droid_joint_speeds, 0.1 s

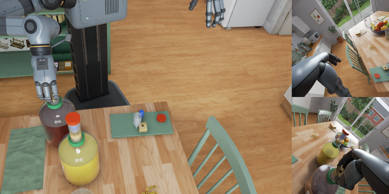R joints 11 83 0 131 60 -84 60, 517 -349 262, -1 0 -100, 96 -29 -1, 26, tips 16 26 122, 25 67 125, 6 69 125, -14 62 121. L joints 94 76 -51 89 -95 93 -146, 565 198 473, 0 0 -100, -100 0 0, 96, tips 17 13 122, 29 -106 123, 6 -107 125, -18 -107 121. Torso joints 587. Camera 1181 -431 939, -55 39 -73, 49 87 9

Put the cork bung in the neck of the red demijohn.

[-0.04, -0.02, -0.05, -0.01, -0.07, 0.05, 0.01, 0.88, 0.000, 0.000, 0.000, 0.000, 0.000, 0.000, 0.000, 0.000, 0.000, 0.000, 0.000, 0.000, 0.00, 0.00, 0.00, 0.00, 0.00, 0.00, 0.00, 0.00, 0.000, 0.000, 0.000, 0.000, 0.000, 0.000, 0.000, 0.000, 0.000, 0.000, 0.000, 0.000, 0.000]
